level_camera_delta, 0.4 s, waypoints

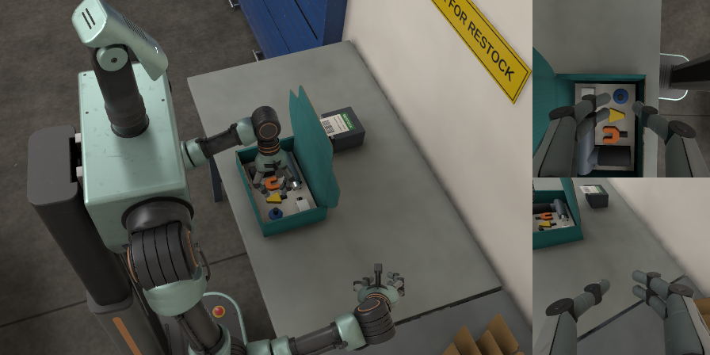R 276 1241 564, 24 68 69, 97 -22 -12, 30, tips 0 -24 145, 12 23 147, -12 23 147. L 24 1321 878, 11 96 -25, -96 3 -28, 30, tips 0 24 146, 12 -23 147, -12 -23 146. Base. Camera 1475, 0 82 57, 100 0 0

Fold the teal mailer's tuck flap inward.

R501501498500500500501t500500500i500500500m500500500 L501500497500500500501t500500500i500500500m500500500 B488532532
